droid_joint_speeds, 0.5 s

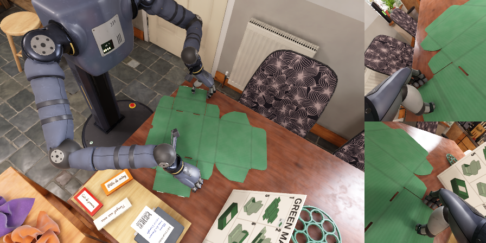R joints 51 34 -53 84 50 -69 13, 619 -175 769, -11 -6 -99, 90 42 -13, 56, tips 15 11 124, 22 82 125, 4 83 125, -13 83 122, -28 84 109. L joints 31 48 -51 128 25 -100 82, 434 215 769, -11 -6 -99, -90 -43 13, 55, tips 15 -12 125, 21 -82 126, 4 -82 125, -12 -83 122, -27 -85 109. Torso joints 611. Base. Camera 734 -443 1612, -28 47 -84, 81 59 6

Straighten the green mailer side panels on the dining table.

[-0.08, 0.09, 0.02, 0.19, -0.05, -0.04, 0.16, 0.42, 0.000, 0.000, 0.000, -0.002, 0.000, 0.000, 0.000, 0.000, 0.000, 0.000, 0.000, 0.000, 0.000, 0.000, 0.000, -0.01, 0.05, 0.00, 0.02, 0.03, 0.08, -0.08, 0.43, 0.000, 0.000, 0.000, -0.002, 0.000, -0.003, 0.000, 0.000, 0.000, 0.000, 0.000, 0.000, 0.000, 0.000, 0.000, 0.000, 0.000, 0.000, 0.000]
